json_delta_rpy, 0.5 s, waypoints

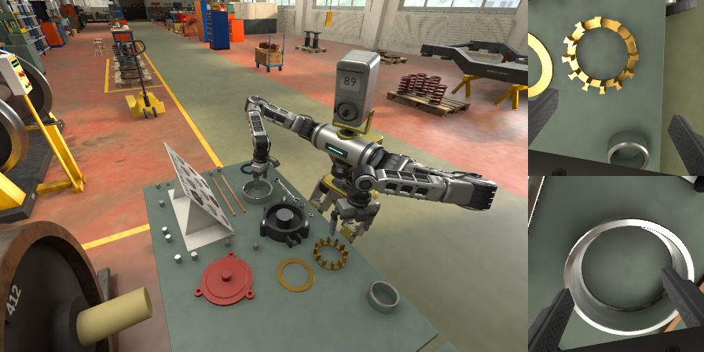R 359 -210 81, -1 -1 -100, 88 48 -1, 88. L 360 270 165, 0 0 -100, -88 47 0, 110. Base. Camera 931 532 774, -51 -64 -58, -78 62 0

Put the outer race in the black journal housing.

{"right": {"position": {"x": 5.9, "y": 4.3, "z": -0.3}, "rotation": {"roll": 0.2, "pitch": -0.3, "yaw": -2.1}}, "left": {"position": {"x": -0.3, "y": -0.3, "z": 0.3}}, "base": {"forward": -0.2, "left": 0.0, "turn_left": 0.0}}
